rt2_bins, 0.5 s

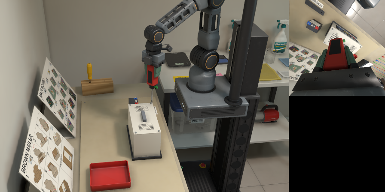R 347 128 1155, 0 1 -100, -69 72 0, 42. Base. Camera 595 1575 1920, -12 -84 -52, -99 13 2

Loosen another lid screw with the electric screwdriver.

0 127 217 128 128 129 101 168 128 128 128
